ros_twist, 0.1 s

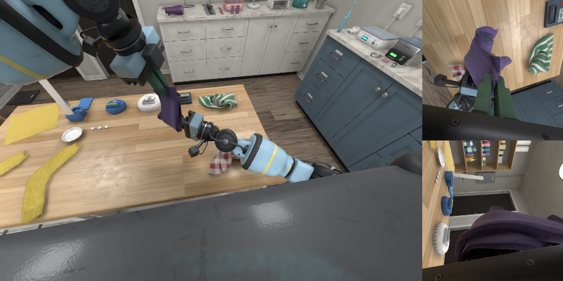R 504 72 1028, 49 86 16, -26 -4 97, 4. L 492 53 1139, 16 -25 -95, 86 -44 26, 6. Base. Head -10 55. Camera 140 -12 1380, 57 -10 -82, -17 -99 0

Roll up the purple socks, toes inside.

right_twist: {linear: {x: 0.002, y: -0.004, z: 0.001}, angular: {x: -0.34, y: -0.57, z: -0.12}}
right_gripper: {position: 0.000}
left_twist: {linear: {x: 0.023, y: 0.019, z: -0.014}, angular: {x: -0.14, y: 0.14, z: 0.00}}
left_gripper: {position: 0.007}
cmd_vel: {linear: {x: 0.000, y: 0.000}, angular: {z: 0.00}}
head: {pan: 0.00, tilt: 0.00}
